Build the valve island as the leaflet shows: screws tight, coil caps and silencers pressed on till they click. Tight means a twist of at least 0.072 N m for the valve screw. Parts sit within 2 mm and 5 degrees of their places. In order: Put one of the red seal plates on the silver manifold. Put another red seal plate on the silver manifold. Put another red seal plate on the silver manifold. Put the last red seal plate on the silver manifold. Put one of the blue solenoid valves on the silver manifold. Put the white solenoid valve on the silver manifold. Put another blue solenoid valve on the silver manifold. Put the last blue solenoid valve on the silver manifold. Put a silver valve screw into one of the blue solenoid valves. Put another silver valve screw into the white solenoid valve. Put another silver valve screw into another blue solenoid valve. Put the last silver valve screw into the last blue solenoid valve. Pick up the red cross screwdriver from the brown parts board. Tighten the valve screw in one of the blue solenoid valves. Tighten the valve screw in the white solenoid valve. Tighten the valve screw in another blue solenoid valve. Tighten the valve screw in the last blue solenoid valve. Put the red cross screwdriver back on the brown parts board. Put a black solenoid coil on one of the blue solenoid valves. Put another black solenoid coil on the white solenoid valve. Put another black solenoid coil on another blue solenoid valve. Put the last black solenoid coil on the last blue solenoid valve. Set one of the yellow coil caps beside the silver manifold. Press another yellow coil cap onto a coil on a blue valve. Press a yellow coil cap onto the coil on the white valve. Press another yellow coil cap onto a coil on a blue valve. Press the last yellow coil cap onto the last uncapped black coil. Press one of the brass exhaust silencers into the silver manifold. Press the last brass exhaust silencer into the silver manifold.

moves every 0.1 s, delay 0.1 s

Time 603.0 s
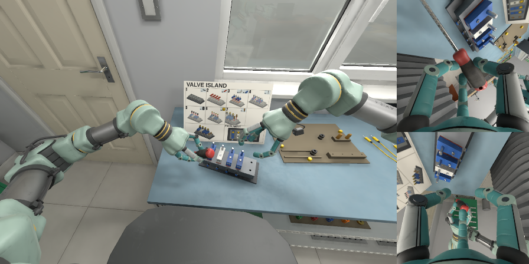C546 R540599331449586503464481409052t500466647i530517646m471517647e625561287 L498616331565576498530477593028t500531647i513492646m482490646e397589306 E505546

R461484497506496516500 L494487496481483496500
R459484497505496514500 L492480494489490497500
R461484496503497510500 L492479494
R466486496 L495486496
R477489497501500502500
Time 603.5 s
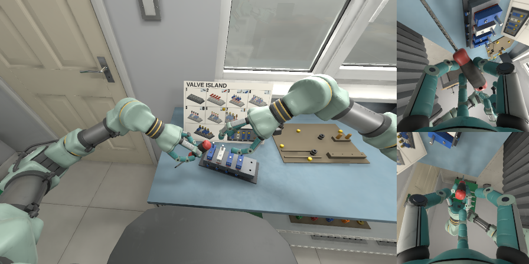C546 R524593330432573505474481405052t500466647i530517646m471517647e620568291 L496610329571571495507500600028t500531647i513492646m482490646e394591303 E505546

R488494499 L499498499
hold
hold
hold
hold
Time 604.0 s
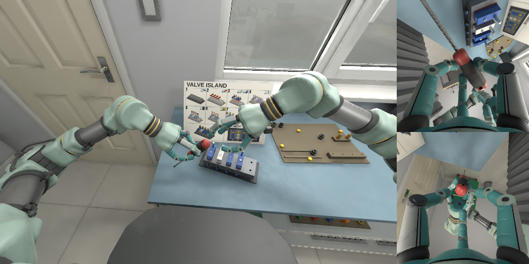C546 R516590330430571505474481405052t500466647i530517646m471517647e617568294 L495608329571570495507500600028t500531647i513492646m482490646e394590303 E505546

hold
hold
hold
L501498499
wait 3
R496500499497502498500
R492503500493505497500
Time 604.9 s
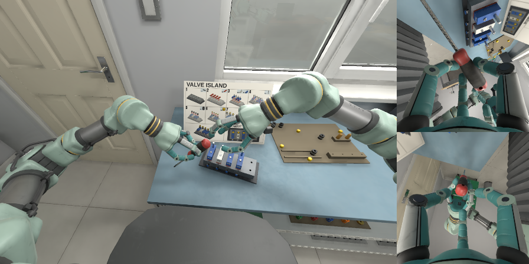C546 R516590330430571505474481405052t500466647i530517646m471517647e617568294 L495608329571570495507500600028t500531647i513492646m482490646e394590303 E505546

R487505502489508495500
R486507503487509493500
R485508502489508494500
R487510501493506496500
R488512499497503498500
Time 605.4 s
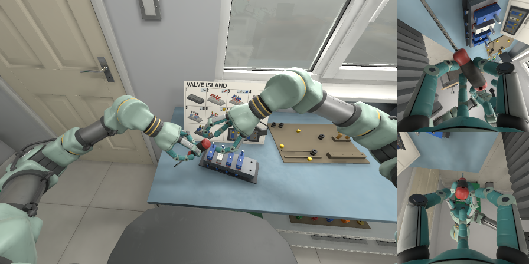C546 R512592331435576501464471411052t500466647i530517646m471517647e610566300 L495608329571570495507500600028t500531647i513492646m482490646e394590303 E505546

R488513499
R488513499
R489513499
R493508499
hold
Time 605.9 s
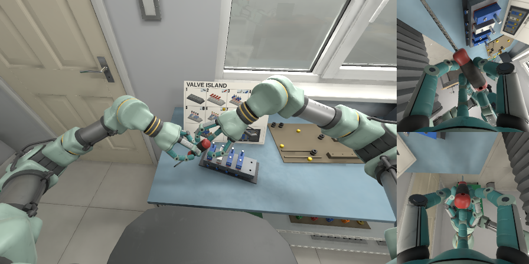C546 R506599331437578500460468414052t500466647i530517646m471517647e606569303 L495608329571570495507500600028t500531647i513492646m482490646e394590303 E505546

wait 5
R501499499
hold
R501499498
hold
hold
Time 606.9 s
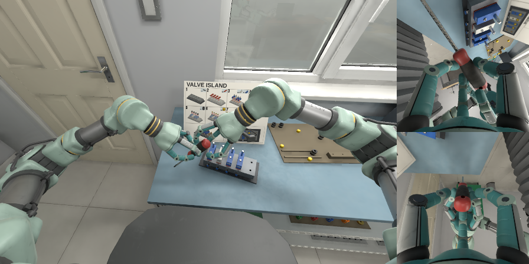C546 R505600331437578500460468414052t500466647i530517646m471517647e605570303 L495608329571570495507500600028t500531647i513492646m482490646e394590303 E505546

hold
Rt500509500i493496500m507496500
Rt500513500i490494500m510494500
Rt500513500i490494500m510494500
Rt500506500i491495500m505497500
Rt500501500i496498500m505497500
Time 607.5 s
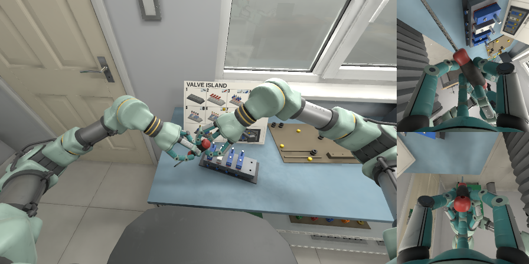C546 R505600331437578500460468414029t500478647i521512647m480511647e605570303 L495608329571570495507500600028t500531647i513492646m482489646e394590303 E505546

Rt500505498i496498498m505497498
Rt500513494i489493493m513492493
Rt500519491i481489489m520488488
Rm519489489
Ri481489489m519489489
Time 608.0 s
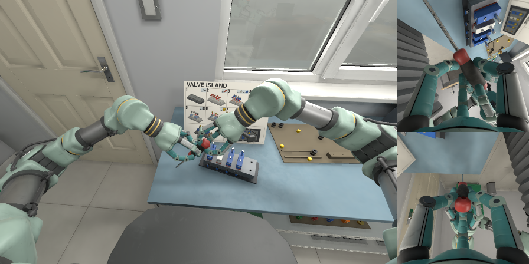C546 R505600331437577501460468414022t500481646i517510645m483510645e605570303 L496608329571570495507500600028t500531647i513492646m483489645e394590303 E505546

Ri482489489
Rm518489489
Ri483490490
hold
Lt500495498i498504498m500503499
Lt500501500i499500500m500501500
Lt500501500i501499500m499499500
Lt500502500i503499500m497499500
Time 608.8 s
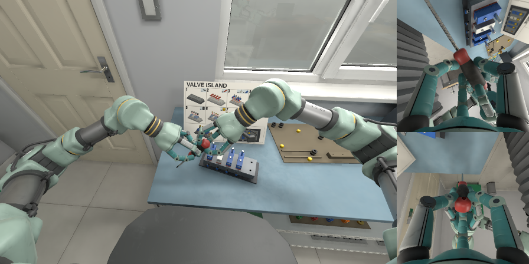C546 R505600331437577501460468414021t500482646i516510645m483509646e605570303 L495608329571570495507500600030t500532647i514491646m483489645e394590303 E505546

Lt500503500i504499500m496499500
Lt500507500i512494500m489496501
Rt500514493i485488490m520490488 Lt500510500i518490500m483492501
R500498499 Lt500505500m485493501
Lt500500499m493496500
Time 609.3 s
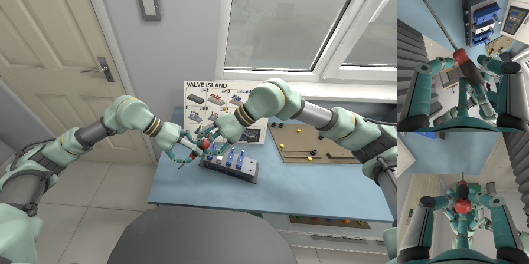C546 R505600331437578500460468414021t500482645i515510645m483509646e605570303 L495608329571570495507499600050t500540647i524486646m473484646e394590303 E505546

L501499498t500497500
Lt500498500m501500500
hold
L495494499
L485485500
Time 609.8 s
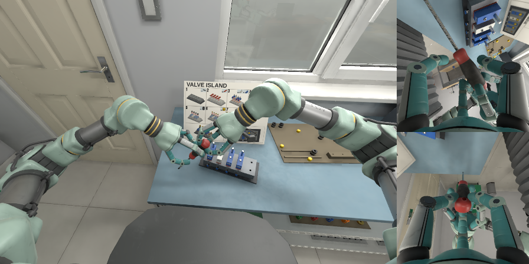C546 R505600331437578500460468414021t500482645i516510645m483509646e605570303 L495608329571570495507500600062t500539647i533481646m466480646e394590303 E505546

L474474501
L467467502
Ri484488490m521490488 L464469503499499503500
L465477504499498507500
R500497499501498499500 L468486505498497512500
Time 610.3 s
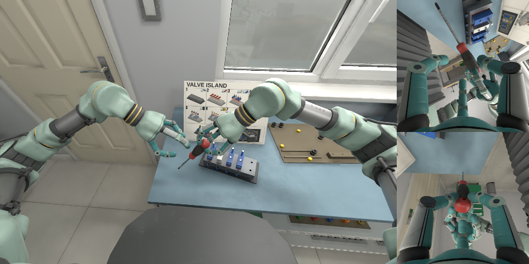C546 R505600331437578500460468414021t500482645i516510645m483510646e605570303 L483597330569572496506500600062t500539647i534481646m466480646e386583300 E505546

R501495499503496496500 L471494506498496516500
R500491499506492492500 L473500507497496519500
R500488499508488489500 L474503507498495520500
R499485499509485487500 L474505508498494520500
R499484499509484486500 L473505508499494520500
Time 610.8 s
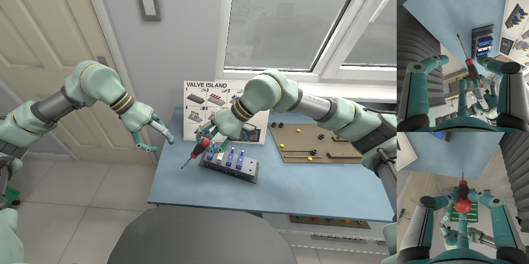C546 R505598331444583500466477409021t500482645i516510645m483510646e603564306 L470596333552586496500504600062t500539647i534481646m466480646e383570301 E505546

R499484498509483485500 L473506507499494520500
R499484498508483485500i485488491m520490488 L474506507500494520500
R499484498507483486500 L474506507500493521500
R499484499506483486500 L474506508500493521500
R500485499506482486500t500513494i484490490 L472506508500494519500
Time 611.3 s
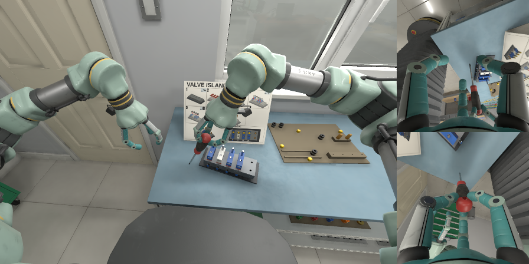C546 R505591331466594499490496401020t500483645i516508645m485511646e593547312 L455600337520598499487504599062t500539647i534481646m466480646e384561304 E505546

R499485499505482486500 L470507509501495517500
R499485499504482486500 L468507509501496513500
R499485498504482486500 L469506508
R499485498503482486500i484491491m518488489 L476505506
R499485498502482486500 L487502502
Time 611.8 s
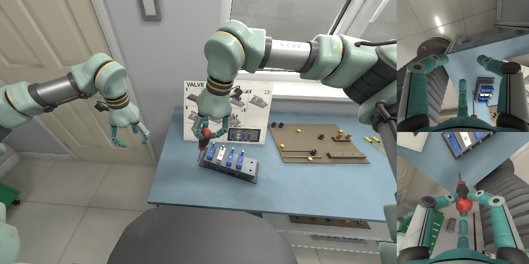C546 R505585331488599500519502402020t500483645i517508645m484511646e582532313 L441604342500600500480500598062t500539647i534481646m466480646e384555304 E505546

R500483499502485489500 L497500500
R501479499501491493500t500511495i484493491
R502480499i485493492
R501486498t500510495m518489488
Rt500510496i485494493m518489489
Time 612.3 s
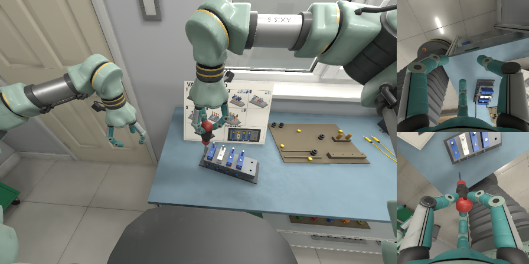C546 R506578331501600500535500406020t500483645i516508645m483510646e573520312 L439605342500600500480500598062t500539647i534481646m466480646e382555302 E505546

R500498499
hold
R501499499t500509496i486495493m517490490
Rt500508496i488496494m516491490
Ri489496495m515492491
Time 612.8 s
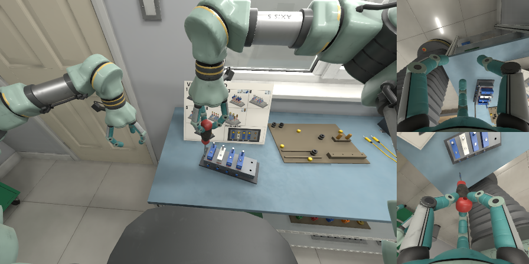C546 R505577331501600500535500406020t500483645i516509645m483510646e573519312 L439605342500600500480500598062t500539647i534481646m466480646e382555302 E505546

R502499498t500507497 L502498498
Ri489496495
hold
Rm516491491
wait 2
R503499500501491500500
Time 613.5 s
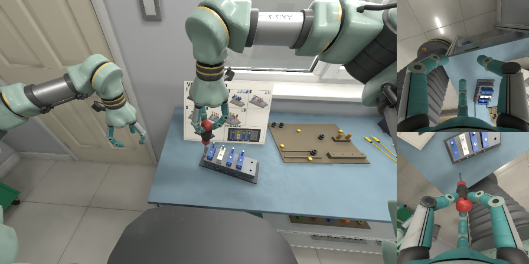C546 R506577331501600500535500406020t500483645i515509645m483510646e573519312 L439605342500600500480500598062t500539647i534481646m466480646e382555302 E505546

R505500502501482500500
R508500504501470500500t500506497i489497495m516492491
R509501506501464500500
R510501507501459499500
R510502507501458499500
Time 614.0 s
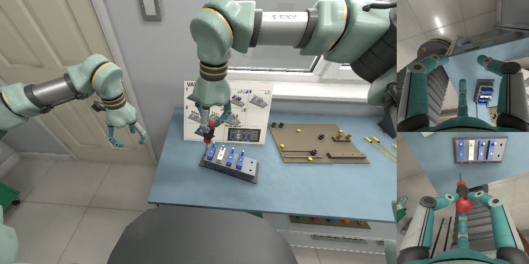C546 R508578333500600502567501426020t500483645i515509645m483510646e575519311 L439605342500600500480500598062t500539647i534481646m466480646e382555302 E505546

R509501506501458499500t500507497i488497494m517491490
R509501506501458499500
R510501507502458499500
R510501507502458498500
R510501507501458498500i487497494m518491489
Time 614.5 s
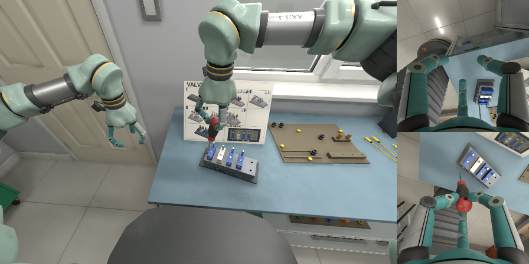C546 R512579337501600504599500484020t500483645i515509645m483510646e577517310 L439605342500600500480500598062t500539647i534481646m466480646e382555302 E505546

R509501506501458498500
R510501506501458498500m519491489
R510502506501457498500t500508497
R510502507501457497500
R510502507501458497500
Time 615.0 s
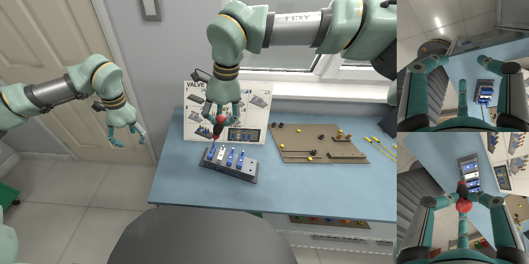C546 R516581340501600505587497548020t500483645i515509645m483510646e580516309 L439605342500600500480500598062t500539647i534481646m466480646e382555302 E505546

R510501507502458497500
R510501506502458497500t500506498i488498495m517492490
R510501506501458496500
R509501506501458496500t500505498
R509501507501458496500i490499496m516493491
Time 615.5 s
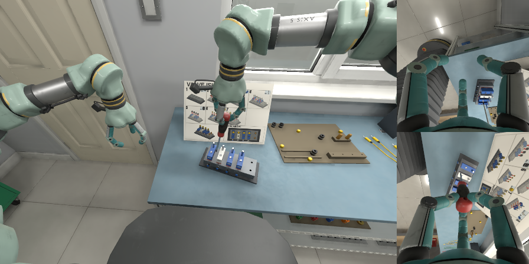C546 R520582344501600508539492592020t500484646i515510645m483510646e582516307 L439605342500600500480500598062t500539647i534481646m466480646e382555302 E505546

R509502506501458496500t500503498i491499496m515493492
R508503505501462496500m514493493
R506505504501469497500t500503499
R505510502501481498500t500505498i489498495m517492490
R504515501t500506497i488497494m519491489
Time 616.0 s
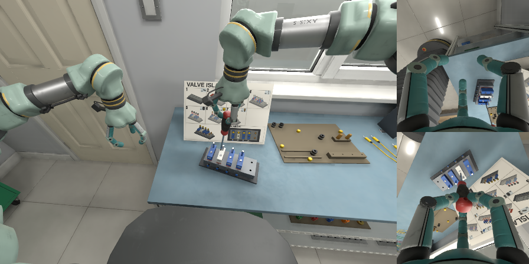C546 R523584347502599510481490598021t500483646i515510645m482510646e583515307 L439605342500600500480500598062t500539647i534481646m466480646e382555302 E505546

R503512500500498500500
R501506499t500506498i488498495m517492490
Ri487497494m519491488
Rt500507497i486497494m521490488
Rm519491489
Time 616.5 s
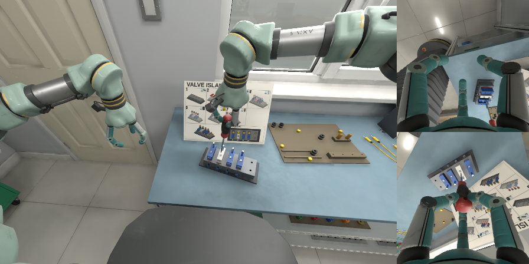C546 R523588348501599510477490597020t500483646i515510645m483510646e584518308 L439605342500600500480500598062t500539647i534481646m466480646e382555302 E505546

Rt500506497i487498494m518492489
Rt500505498m518492490
hold
R500500498499500500500
R500503497498500499500
R500505497
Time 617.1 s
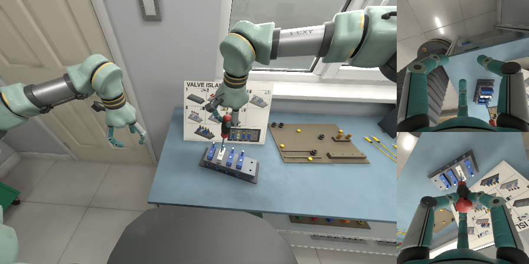C546 R523588348501599510477490597020t500484645i515510645m482510646e584518308 L439605342500600500480500598062t500539647i534481646m466480646e382555302 E505546

R501505498
hold
hold
Rt500504498i488498495
hold
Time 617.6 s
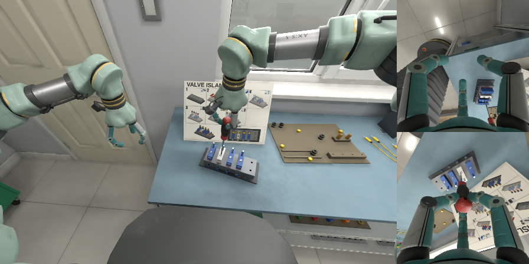C546 R523590347502600509477492597020t500484645i515510645m483510646e583519309 L439605342500600500480500598062t500539647i534481646m466480646e382555302 E505546

hold
Rt500505498m519492489
Ri487497494m521491488
R500499498501500501500
Rm520492489
R501502498
R501504498501500500500
R501504498501501500500
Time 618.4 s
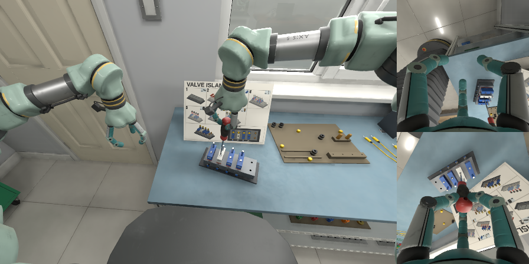C546 R523591347502600509477491597020t500484645i515510645m483510646e584519309 L439605342500600500480500598062t500539647i534481646m466480646e382555302 E505546

R501502499501503500500
hold
hold
hold
R500500499499511500500
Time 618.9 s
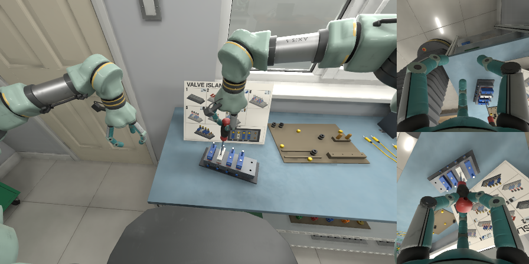C546 R523592347502599511480490597020t500484645i515510645m483510646e584520309 L439605342500600500480500598062t500539647i534481646m466480646e382555302 E505546

R500500499499523500500
R499500499500533500500
R499500500500536500500
R499500500500537501500 L501498499
R500500500500538501500
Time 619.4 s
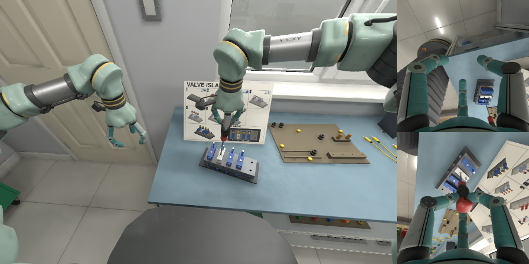C546 R523592347505599509514490599020t500484645i515510645m483510646e581520310 L439605342500600500480500598062t500539647i534481646m466480646e382555302 E505546

R500500500500538500500
R500500500500538500500
R500501501500538500500e492509505
R500501501500538500500
R501501501500538500500
